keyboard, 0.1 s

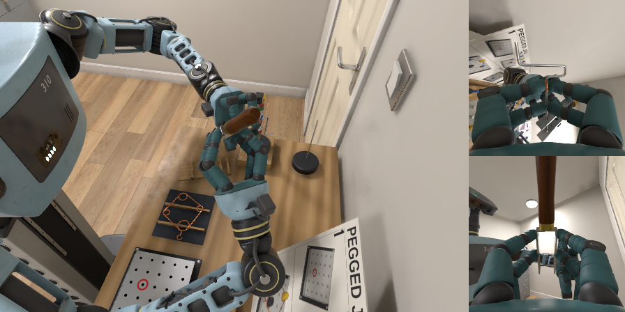R -11 337 334, -26 -61 75, 91 10 40, 24, tips 18 -20 130, 19 20 130, -19 20 130, -19 -20 130. L 30 373 371, 42 -11 -90, 4 -99 14, 0, tips 19 8 109, 19 -9 108, -19 -8 108, -19 8 108. Base. Camera 699, 0 76 65, 100 -1 0

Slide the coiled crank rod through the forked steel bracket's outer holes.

R> x15 index -1 0 0 middle -1 0 0 ring -1 0 0 L> a1 s1
